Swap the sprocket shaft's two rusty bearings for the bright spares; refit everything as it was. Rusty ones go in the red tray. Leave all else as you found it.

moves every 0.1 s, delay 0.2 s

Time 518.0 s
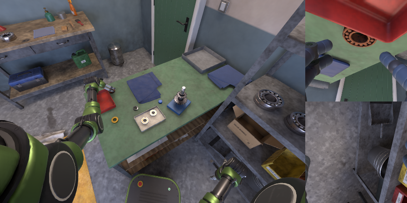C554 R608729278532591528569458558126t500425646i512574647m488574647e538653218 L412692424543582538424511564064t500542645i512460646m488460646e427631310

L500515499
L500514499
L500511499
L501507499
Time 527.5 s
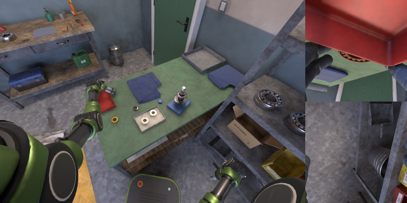C554 R608729278532591528569458558126t500425646i512574647m488574647e538653217 L412697425543582538424511564065t500542645i512460646m488460646e427630312

L500484499
hold
hold
hold
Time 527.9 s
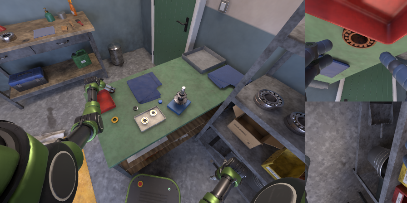C554 R608729278532591528569458558126t500425646i512574647m488574647e538653218 L412692425543582537424511564065t500542645i512460646m488460646e427631311

L501498499
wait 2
L501505499
L501511499
L500515499
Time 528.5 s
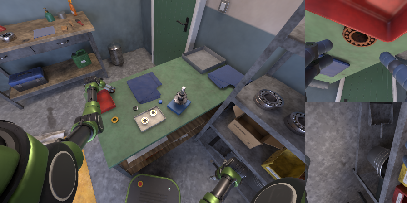C554 R608729278532591528569458558126t500425646i512574647m488574647e538653218 L412691425543582537424511564065t500542645i512460646m488460646e427631311

L500516499
L500514498
L500511498
hold
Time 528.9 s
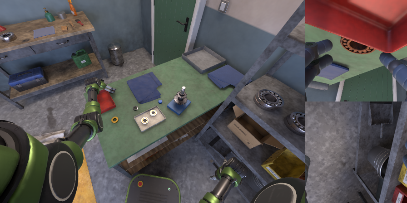C554 R608729278532591528569458558126t500425646i512574647m488574647e538653218 L412697425544582537424511564065t500542645i512460646m488460646e427630312

L501503499
L501500499
hold
hold
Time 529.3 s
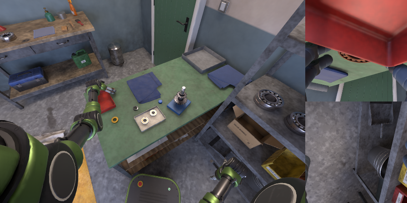C554 R608729278532591528569458558126t500425646i512574647m488574647e538653218 L412699425543582538424511564065t500542645i512460646m488460646e427629312

L500491499
L500483499t500499500
L500478499
L501478499
L501484499
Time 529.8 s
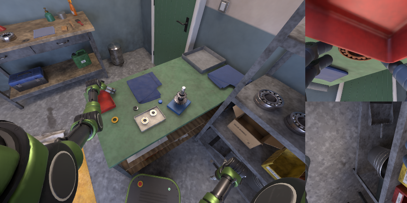C554 R608729278532591528569458558126t500425646i512574647m488574647e538653217 L412696425543582538424511564064t500542645i512460646m488460646e427630311

hold
hold
hold
hold
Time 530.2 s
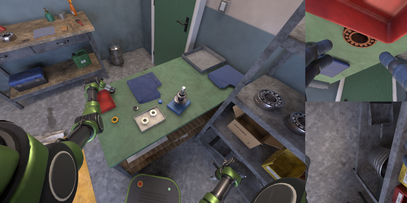C554 R608729278532591528569458558126t500425646i512574647m488574647e538653218 L412691425543582537424511564064t500541645i512460646m488460646e427631311

L500504498
L500510498
L500515498
L500516499
L500514499
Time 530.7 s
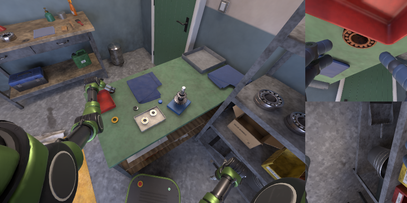C554 R608729278532591528569458558126t500425646i512574647m488574647e538653218 L412693424544582537424511564064t500541645i512460646m488460646e427631311

L500511499
L500507498
hold
hold
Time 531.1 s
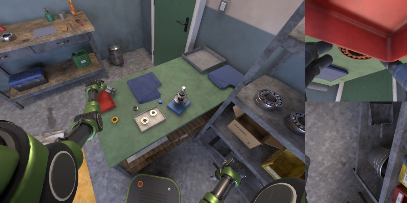C554 R608729278532591528569458558126t500425646i512574647m488574647e538653217 L412699424544582537424511564064t500541645i512460646m488460646e427630312

L501499499
Lt500501500
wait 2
L500491499
L500483499
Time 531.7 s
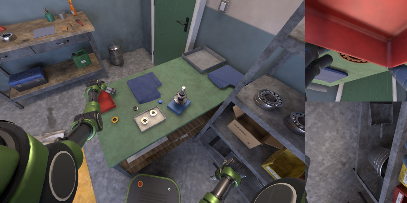C554 R608729278532591528569458558126t500425646i512574647m488574647e538653218 L412699424543582538424511564064t500542645i512460646m488460646e427630312

L500478499
L501478499
L501484499
L501490499
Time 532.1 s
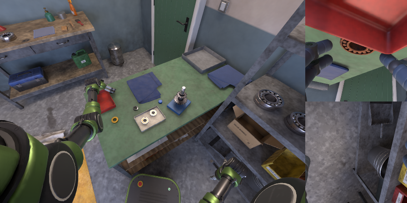C554 R608729278532591528569458558126t500425646i512574647m488574647e538653218 L412693424543582538424511564065t500542645i512460646m488460646e427631311

hold
hold
hold
L500505499
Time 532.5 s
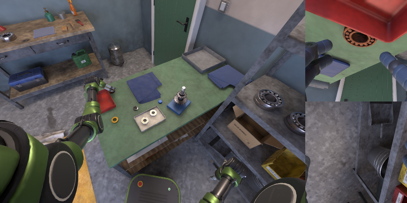C554 R608729278532591528569458558126t500425646i512574647m488574647e538653218 L412691424543582537424511564065t500542645i512460646m488460646e427631310

L500511499
L501515499
L501516499501499501500
L501514499
L500511499
